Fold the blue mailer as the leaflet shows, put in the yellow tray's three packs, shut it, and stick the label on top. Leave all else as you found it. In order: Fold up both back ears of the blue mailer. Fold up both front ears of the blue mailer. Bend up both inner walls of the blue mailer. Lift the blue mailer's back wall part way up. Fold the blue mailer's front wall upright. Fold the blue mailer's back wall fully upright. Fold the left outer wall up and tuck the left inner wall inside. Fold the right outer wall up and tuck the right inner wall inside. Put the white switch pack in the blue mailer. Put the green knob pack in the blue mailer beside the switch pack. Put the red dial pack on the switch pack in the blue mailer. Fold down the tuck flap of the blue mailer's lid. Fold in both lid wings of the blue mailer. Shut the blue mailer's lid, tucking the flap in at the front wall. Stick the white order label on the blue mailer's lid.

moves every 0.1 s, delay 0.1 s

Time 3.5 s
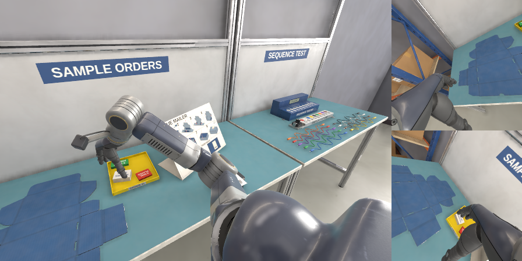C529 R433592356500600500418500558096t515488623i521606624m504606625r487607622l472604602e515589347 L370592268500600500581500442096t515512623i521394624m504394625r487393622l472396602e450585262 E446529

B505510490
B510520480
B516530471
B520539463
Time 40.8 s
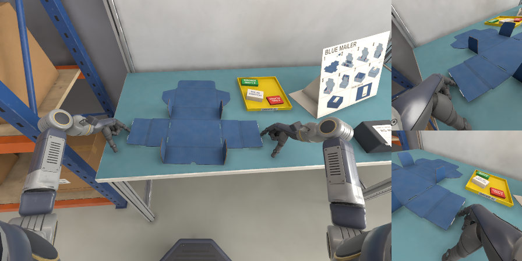C552 R572647348461591487486508599066t515492624i514602625m506543575r490540566l478539560e589622256 L423647353538591485480492402067t515509624i515398625m506456574r490460566l479461560e404617261 E500552

R494493499 L506494499
R494488499i502500500 L507487499
R492481499 L509480499
R488475499i504501500e509493507 L512475499i503499500
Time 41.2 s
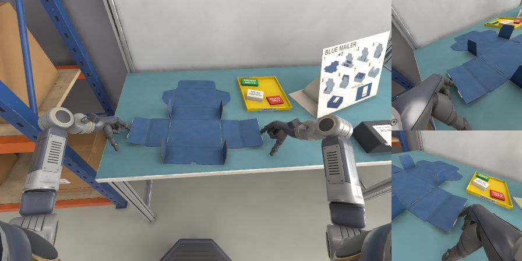C552 R570642348461591487487508599066t515492624i513601624m506543575r490540566l478539560e590621257 L424642353538591485481492402066t515509624i513399625m506456574r490460566l479461560e403616262 E500552

R485471500 L516471498i504499500
R481469500 L521469498i504498500
R476469500i503500500 L526469498i504498500e495491511
R472472500i502498501 L529472498i503499500
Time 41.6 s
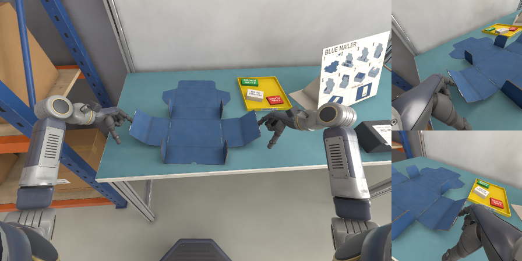C552 R561629349461591487486508599066t515492624i516602624m506543575r490540566l478539560e593618262 L433629353538591485480492402067t515509624i515397625m506456574r490460566l479461560e401614265 E500552

R470476500i502497501 L530476498
R469480500i501495501 L531480498
R470485499i501495501 L530484497i501500500
R482492499i501495501 L518491498
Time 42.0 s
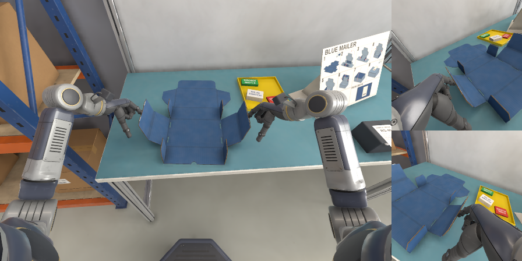C552 R548620349461591487486508599064t515492624i516597625m506543574r490540566l478539560e592615268 L446620352538591485480492402067t515509624i517397625m506456574r490460566l479461560e402612270 E500552

R496497499i500495501 L504497499i500501500
R507499498i500495501 L494499499
R516500498i500495501e506498496 L485500499
R527499498e509496493 L473499500
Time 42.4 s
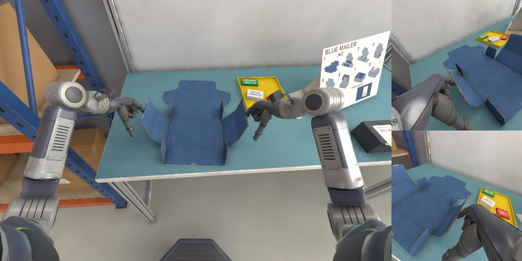C552 R550620349461591487486508599061t515492624i516592627m506543575r490540566l478539560e593615268 L444620352538591485480492402067t515509624i516398625m506456574r490460566l479461560e402611270 E500552

R535497498i500498501e510495493 L465497500
R537492498e512493496 L463491500i499501500
R534487498e513490499 L466487500i499502500
R524486498i499508499 L476486500i499500500
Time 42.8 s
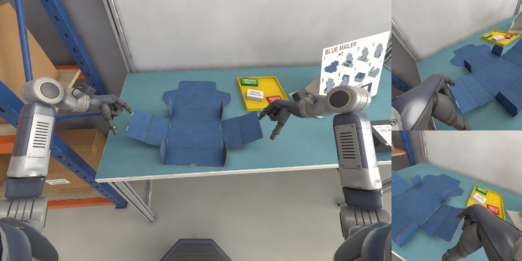C552 R565616349461591487486508599060t515492624i516590627m506543575r490540566l478539560e599612266 L429616353539591485480492402066t515509624i516399625m506456574r490460566l479461560e397608269 E500552

R514488498i499511498 L486488500
R506493499i499510498 L494493499
R502497499
L500499499
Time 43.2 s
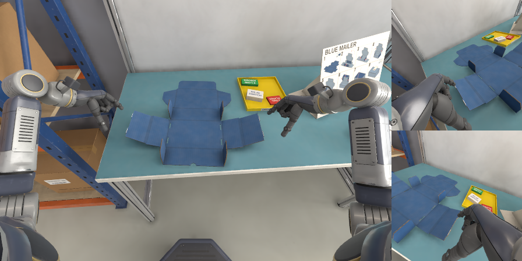C552 R569613348461591487486508599065t515492624i515600625m506543575r490540566l478539560e600610266 L425613353538591484480492402067t515509624i515398625m506456574r490460566l479461560e395606270 E500552

hold
R499500500t500507501i500497500 L501500499t500501500i500499500
R498500502501498499500t500514501i500490500 L503500500501503501500
R495500504503495498500 L507500501501506501500
R492500508505491496500t500509499 L512500503502510502500
R489500511506488495500t500508499i500493499 L517500504504514503500
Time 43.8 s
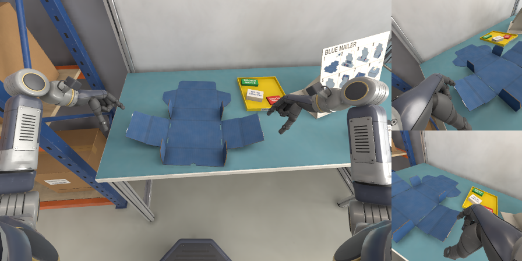C552 R568614350464592487480506598047t515505625i515590626m506543575r490540566l478539560e600609269 L427613354536592483473493404068t515510624i515397625m506456574r490460566l479461560e396605272 E500552

R487500513506487495500t500510500i500490500 L519500504505516503500e501493512
R486501514507486495500t500511500i500489500 L520500504505517503500e501491513
R486501514507485494500t500510500i500489500 L520501504504517503500
R486500514507485494500t500509500i500489500 L520500504504517503500
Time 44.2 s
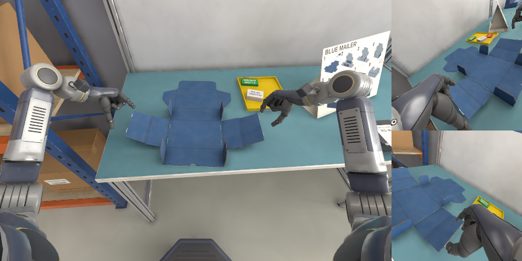C552 R562614357474596490460499592030t515516625i515579626m506543575r490540566l478539560e600606275 L435614356527594481450497413068t515510624i515397625m506456574r490460566l479461560e397602278 E500552

R487500514507486494500t500501499i500495499l501500499 L520500504505517503500
R487500514507486494500t501514497i502484496m500500497r500500498l501501498 L520500504505517504500
R486500514507485494500t500501500i500499500m500501500r501500500l501500500 L520500504504517504500
R486501513507485495500t501511498i501488498m500500499r500500499l500500499 L520501504504517503500
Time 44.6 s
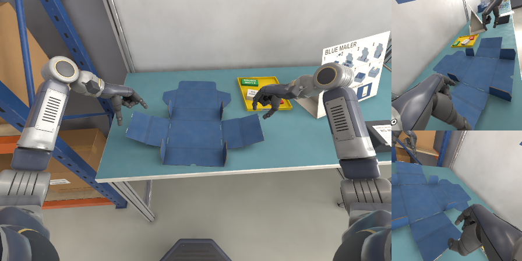C552 R557615364485599495440495580013t516526623i516565624m506543573r490540565l479539559e598602282 L444614359517597482429499429068t515510624i515397625m506456574r490460566l479461560e400598285 E500552

R487501513508486495500t499497502i498505502m500500502r500500501l500500501 L520500504505517503500
R487500513508486494500t500507499i500493499m500500499r500500499l500500499 L520500504505517503500
R486500513507485494500t499495501i499507501m500500501r500500501l500500501 L520500504505517503500
R486501513507485494500e494488516 L520500504504516503500
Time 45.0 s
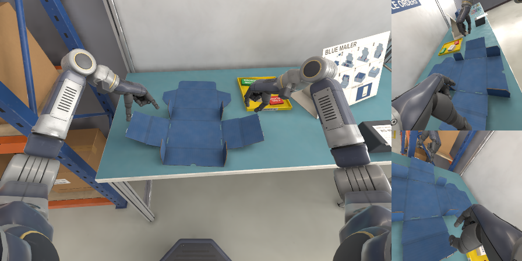C552 R551615370494600504423493563009t515530624i516563625m506544573r490540565l479539559e595598288 L452615361507599485413499451068t515510624i515397625m506456574r490460566l479461560e404595292 E500552

R487501514507486494500 L523502503504515503500
R487500514507486495500 L527505502504513503500e513493514
R487500513507485495500 L534509500502508502500e515497512
R487501512507485494500 L541512498501504500500e519503510
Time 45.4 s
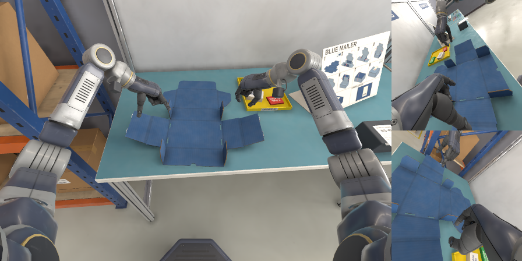C552 R545616377501599514410495543017t515525624i515569625m506544574r490540566l479539560e591593295 L463617363500600490405497470068t515510624i515397625m506456574r490460566l479461560e410592298 E500552

R487501512507486494500 L546515497e522506509
R489500511506488495500 L547518497e523507508
R492500507504491497500 L544522497e522508506
R494501505503495498500 L537527497
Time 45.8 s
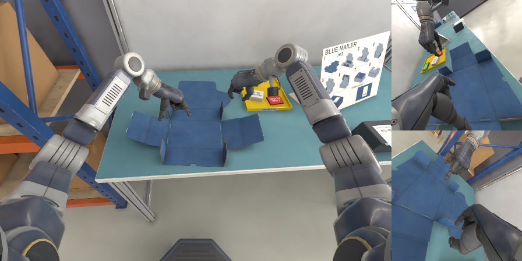C552 R540616383505597523403500524017t515524624i515570625m506544574r490540566l479539560e587589300 L483625362500600490404497473068t515510624i515397625m506456574r490460566l479461560e420595301 E500552

R493503504502498499500 L526534497
R489506505 L516537498
R482512510 L509529498501500500500
R478517514 L504519499
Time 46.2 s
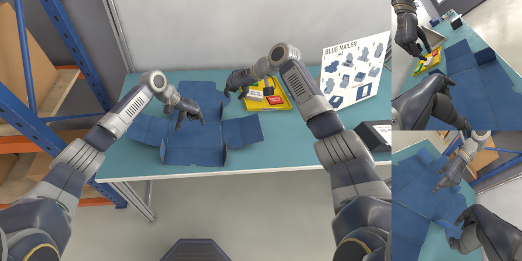C552 R536619387506596526402500521017t515524624i515570625m506544574r490540566l479539560e582589302 L494639362500600490404497472068t515510624i515397625m506456574r490460566l479461560e425601300 E500552

R479519513 L501514499
R484519511 L500512499
R491519508 L500512499
R497518505 L500513498
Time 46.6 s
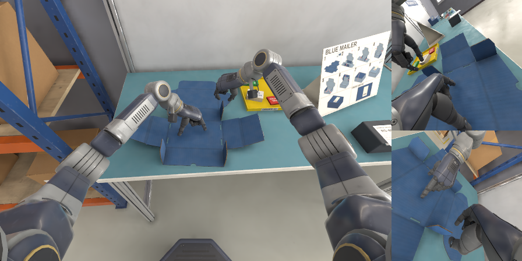C552 R528627393506597525402500521017t515524624i515570625m506544574r490540566l479539560e575589305 L495646362500600491404497472068t515510624i515397625m506456574r490460566l479461560e427603298 E500552

R501516503 L500512498
R501513502 L499511498
R501510502 L499512498
R501507502
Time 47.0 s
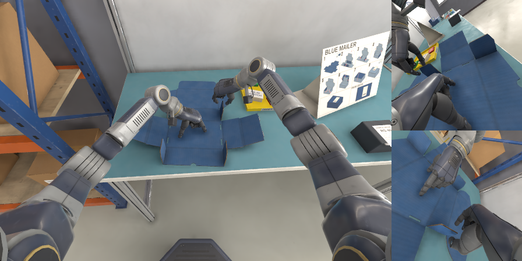C552 R528634395506596526402500521017t515524624i515570625m506544574r490540566l479539560e573590307 L495649363502600492404500472069t515510624i515397624m506456574r490460566l479461560e427604298 E500552

Lt500499500
hold
Rt500501500
Rt500505500i500496500
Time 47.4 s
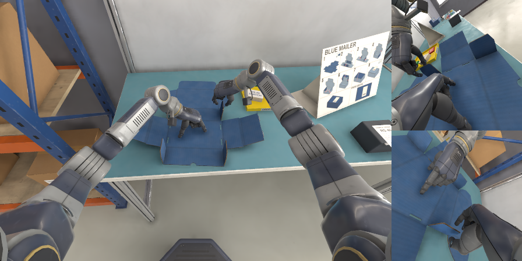C552 R528636396506596526402500521017t515524624i515570625m506544574r490540566l479539560e572590307 L495649363502600492404500472069t516510623i515397625m506456574r490460566l479461560e427604298 E500552

Lt499498501
Rt500504500i500496500
Rt500504500i500496500
Ri500496500
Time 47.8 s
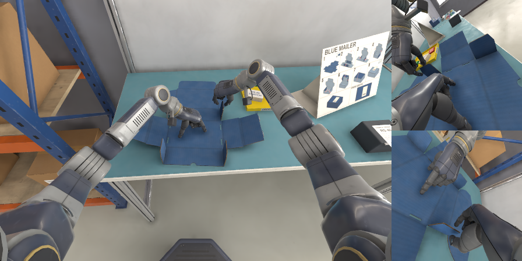C552 R528635396506596526402500521010t515529624i515566625m506544574r490540566l479539560e572590307 L495649363502600492404500472069t515510624i515397625m506456574r490460566l479461560e427604299 E500552

Rt500503500i500496500
Rt500503500i500496500 Lt499497500
Rt500504500i500496500 L500511498
Ri500495500
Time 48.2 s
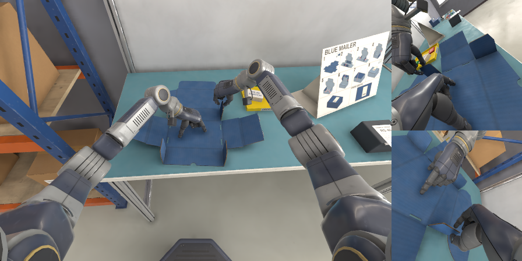C552 R528635396506596526402500521004t515533624i516561625m506544574r490540566l479539560e572590307 L495649363502600492404500472069t515511623i515397625m506456574r490460566l479461560e427604299 E500552

Rt500504500i501495500 Lt499496501
Rt500504500i501495500
Rt500504500i501495500 Lt499495502
Rt500504500i500495500
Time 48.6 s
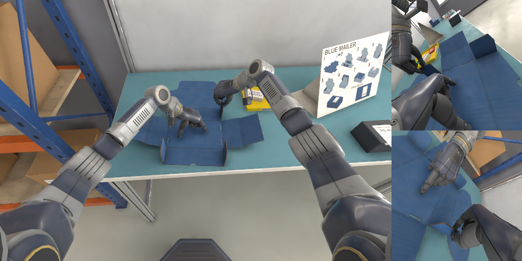C552 R528635396506596526402500521000t515538624i516555626m506544574r490540566l479539560e572590307 L495649363502600492404500472070t515511623i515397625m506456574r490460566l479461560e427604299 E500552

Rt500501500i500497500 Li499501500
Rt501514494i502485493m500500498r500500498l500500498
Rt503527487i505474485m500500497r500500497 Lt499495501i499502500
Rt505535481i507468479m500500497r500500497l501500497 Li499503500
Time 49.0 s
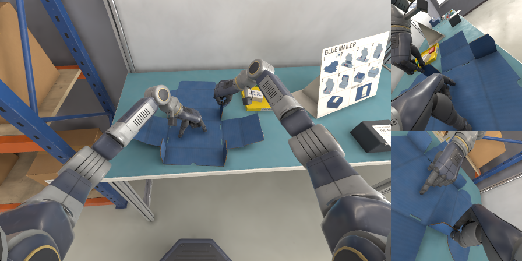C552 R528635396506596526402500521000t515539624i517552625m506544573r490540565l478539559e572590307 L495649363502600492404500472069t515510624i515397624m506456574r490460566l479461560e428604299 E500552

Rt505533482i507469481m500500497r500500497 Li499504501
Rt505533482m500500497r500500497l501501497 Li499505502
Rm500500497r500500497 Lt499494502i499507502
Rm500500497r500500497l500500498 Li500508502
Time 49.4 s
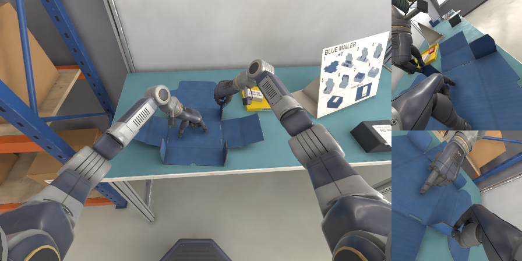C552 R528636396506596526402500521000t515541623i517552625m506544569r490540561l479540555e572590307 L495649363502600492404500473069t515511623i515397625m506456574r490460566l479461560e428604299 E500552

Rm500500497r500500497l500500498 Lt499493502i500508502
Li500509502
Rm500500497r500501498l500501498 Li500509502
Li500510502
Lt499492502
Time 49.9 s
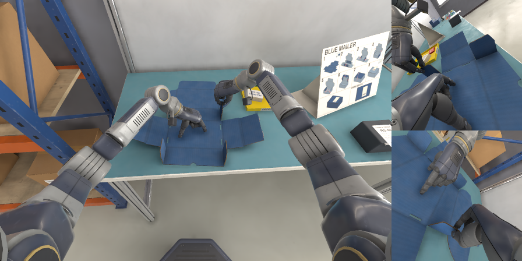C552 R528636396506596526402500521000t515541623i517552625m506544564r491541557l479541552e572590307 L496648363503600492404500472069t515511623i515398625m506456574r490460566l479461560e427604299 E500552

Rm500501498r499501499l500501499 Li500511502
Li500512502
Lt499491502i500513503
Rr500502499
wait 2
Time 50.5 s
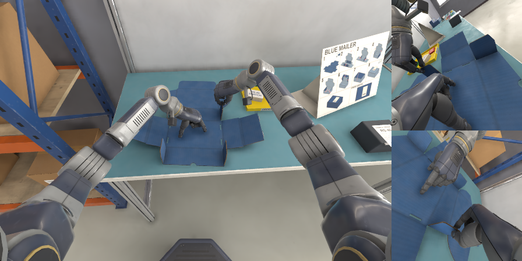C552 R528636396506596526402500521000t515541623i517552625m506545563r490543556l478542551e572590307 L496648363503600492404500472068t515510624i515399625m506456574r490460566l479461560e427604298 E500552

hold
R500499501 Lt500491502
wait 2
Lt500491502
R500497498501500500500
R500495495503501499500 Lt500491502
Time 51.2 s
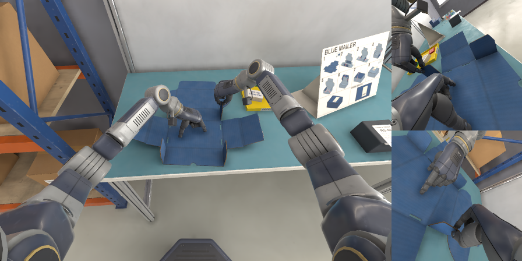C552 R528635396506596526402500521000t515541623i517552625m506545563r490543556l478542551e572591307 L496648363503600492404500472067t515510624i515399625m506456574r490460566l479461560e427604299 E500552

R500493491504501499500e514506492
R500491488504501499500
R499491485505501499500
R499491482506502499500 Lt500493501
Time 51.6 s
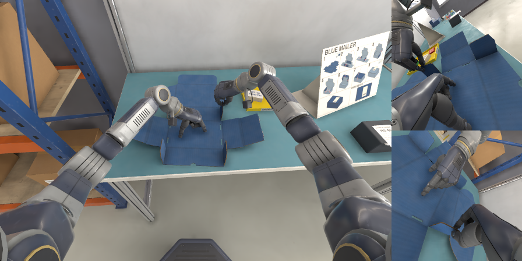C552 R528633391507595532403500522000t515541623i517552625m506545563r490543556l478542551e579595301 L496649363503600492404500473067t515510624i515399625m506456574r490460566l479461560e427604298 E500552

R499493480506502498500 Lt499494501
R499495479506502498500
R498497478506501498500 Lt499495500
R498500477506501498500
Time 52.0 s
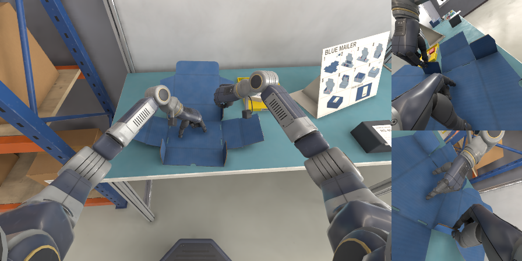C552 R528631384511590541403500525000t514541623i517552625m506545563r490543556l478542551e585603292 L496649363503600492404500473067t515510623i515400625m506456574r490460566l479461560e427604298 E500552

R499503478506502498500t507532483 Lt499495501
R499505478505502498500
R498507479505501498500 Lt500495501
R498509481504501498500e503514481
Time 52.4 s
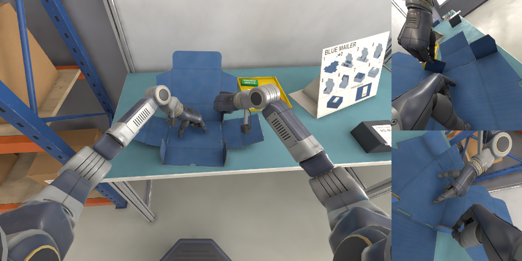C552 R527632376514585551404499527000t513541623i517552625m506545563r490543556l478542551e587610283 L496649363503600492404500472067t515510623i515400625m506456574r490460566l479461560e427604298 E500552

R499510482503502498500e502512483
R499511484503501498500
R499511486t509532483
R499510489499500499500
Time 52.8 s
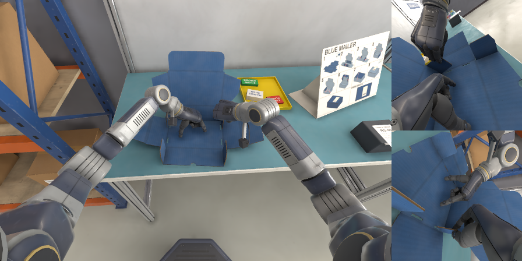C552 R527635369516581556404499529000t513541623i517552625m506545563r490543556l478542551e587616275 L496648363502600492404500473066t515509623i515400625m506456574r490460566l479461560e427604299 E500552

R499507493
R499503497
R500497503
R500491508
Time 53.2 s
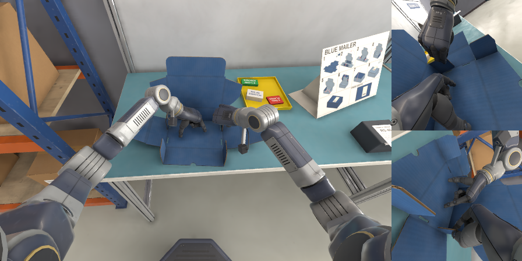C552 R527636368516581556404499529000t513541623i517552625m506545563r490543556l478542551e587616275 L496648363502600492404500473066t515509623i515400625m506456574r490460566l479461560e427604299 E500552

R500490512496499500500
R501490515494499501500
R501491516493498501500t510533482
R501492516493498502500t507526488i505476487
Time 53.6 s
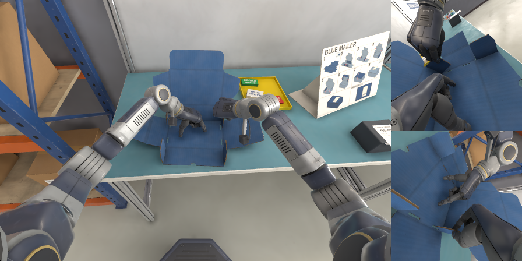C552 R527632374515585551404500528000t513541623i517552625m506545563r490543556l478542551e587609284 L496648363502600492404500473066t515509623i515400625m506456574r490460566l479461560e427604298 E500552

R500495510t502509497i501491497
R500497504499500500500t500499500i500501500
Rt500498500i500502500
Rt501497500i500503500
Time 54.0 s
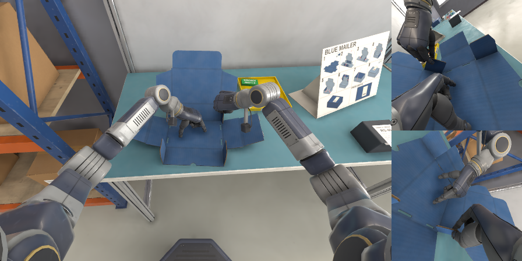C552 R527630378513587547404500527000t513539624i516554625m506545563r490543556l478542551e587606288 L496648363502600492404500473066t515509623i515400625m506456574r490460566l479461560e427604298 E500552

Rt500497500i499504500
Rt501492500i498509500m500499505r500498503l500499501 Li500512502
Rt501493500i499508500m500499504r500497504l501498505
Ri499506500m500499507r500499505l500499504 Lt501496501
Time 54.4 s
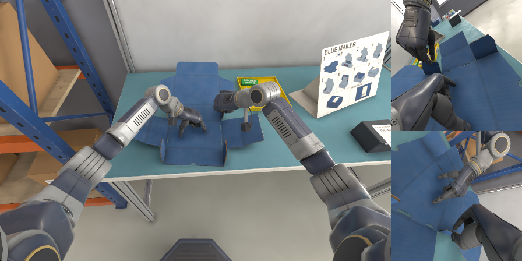C552 R527630378513587547404500527004t513533624i516560625m506544565r490542557l478541552e587606288 L496648363502600492404500472066t515509623i515400625m506456574r490460566l479461560e427604299 E500552

Rm500500504r500499503l500499503
Rm500501504r500500502l500500502
Rm500500502r500500502 Lt501496501
R500499500t501495500i500504500m500500502r500500502l501500502
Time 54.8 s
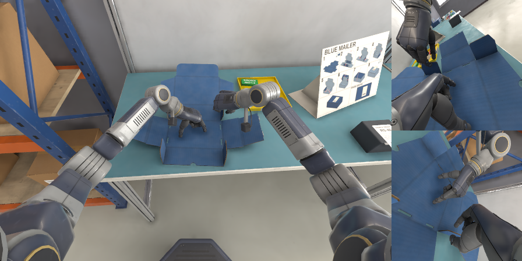C552 R527630378513587547404500527010t514530624i515564625m506544571r490541562l478540557e587606288 L496648363503600492404500473066t515509623i515400625m506456574r490460566l479461560e427604299 E500552

R499495499m500500502r500500502
R499490497m500500502r500500502l500500502
R500483493m500500502r500500502
R500477489499500500500r500500502
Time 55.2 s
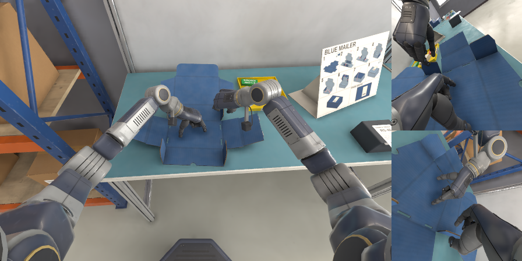C552 R527626376513587547404500527016t515525624i515568625m507544574r490541565l478540559e588605288 L496648363503600492404501473067t515509623i515400625m506456574r490460566l479461560e427604299 E500552

R499479480496499501500
R498485471494499501500t500500501l501499501e509497496
R498491462492499502500e509501491
R498496455489498503500e507506487
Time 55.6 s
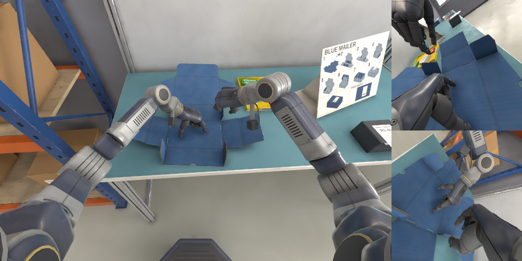C552 R527619363511591540403500526016t515525625i515568625m507544574r490541566l479539560e591605286 L496648363503600492404501473066t515509623i515400625m506456574r490460566l479461560e427604299 E500552

R498499452488498503500e506508485
R498500451489498502500 Lt502496501
R497500452489498502500
R498502454489498502500
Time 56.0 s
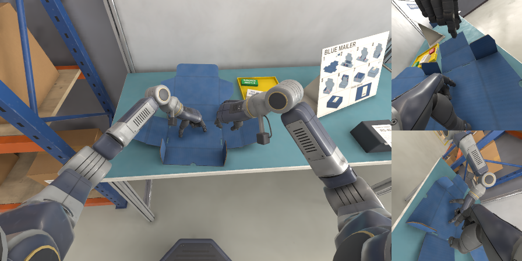C552 R526618341506597525403500523016t515525625i515568625m507544574r490540566l479539560e593609279 L496648363503600492404501473067t515509623i515400625m506456574r490460566l479461560e427604299 E500552

R498508463490498502500
R498514474492499502500
R499516487
R500514496
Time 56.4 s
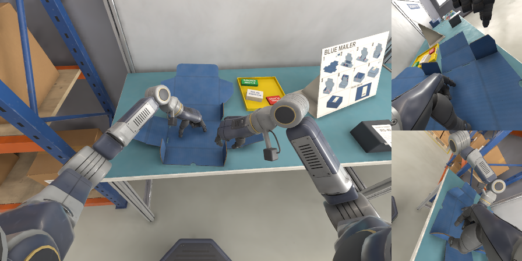C552 R525624329503599515402500521016t515525625i515568625m507544574r490540566l479539560e592615271 L496648363503600492404501473067t515509623i515400625m506456574r490460566l479461560e427604299 E500552

R500508500499499500500
hold
Li501512502
hold
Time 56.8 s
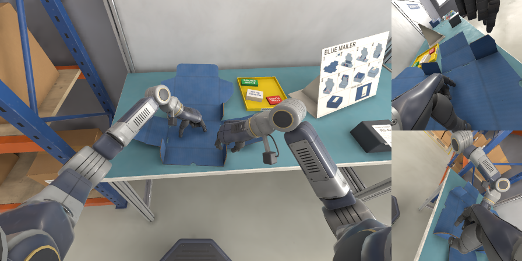C552 R525626329503599514402500520016t515525625i515568625m507544574r490540566l479539560e592615270 L496648364503600492404501472067t515510623i516400625m506456574r490460566l479461560e427604299 E500552

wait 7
R499503500e502499499
R500507500 Li500512503
R500511501
R500514502 Li499512502
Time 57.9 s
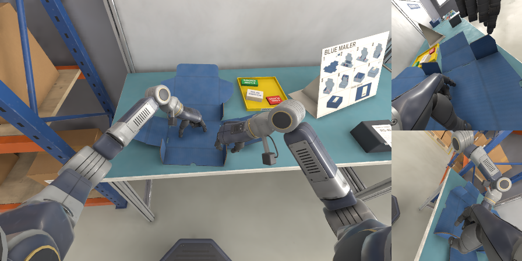C552 R526628329503599514402500520016t515525625i515568625m507544574r490540566l479539560e592616269 L496648364503600492404501472066t515509623i516400626m506456574r490460566l479461560e427604299 E500552

R500516502500501500500 Li499511502
R500516501 Li500510502
R500512501 Li500510502
R500507501
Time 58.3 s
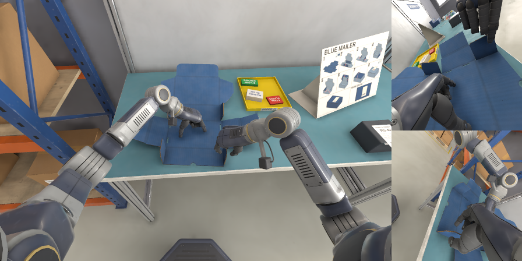C552 R526635329503599514402500521016t515525625i515568625m507544574r490540566l479539560e590619265 L496648363503600492404500473066t515509623i515400626m506456574r490460566l479461560e427604299 E500552

R500504500
R500501500
hold
Rt500506500i500496500
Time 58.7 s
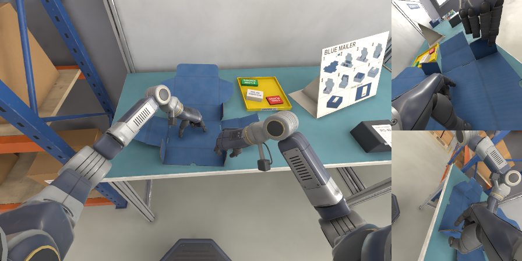C552 R526636330503599514402500521016t515525625i515568625m507544574r490540566l479539560e589619265 L496648363503600492404500473066t515509623i515400626m506456574r490460566l479461560e427604299 E500552

hold
Rt500506500i500495500
Rt500506500i500495500
Rt500505500i500495500
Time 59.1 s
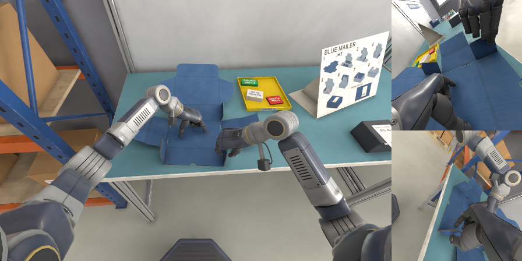C552 R526636330503599514402500521006t515532625i515563625m507544574r490540566l479539560e589619265 L496648363503600492404500473066t515509623i515400626m506456574r490460566l479461560e427604299 E500552

Rt500505500i501495500
Rt500506499i501495500 Li500509502
Rt500506499i501495500
Ri500495500
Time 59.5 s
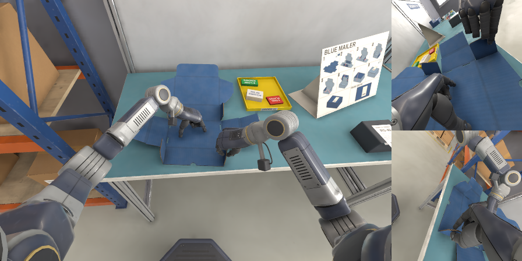C552 R526636330503599514402500521000t515539624i516557626m507544574r490540566l479539560e589619265 L496648363503600492404500473066t515509623i515400626m506456574r490460566l479461560e427604299 E500552

Rt499504500i500495500
Rt500505499i501494498
Rt502518492i504481491m500500498r500500498l500501498
Rt504530484i506471483m500500497r500500497l501500497
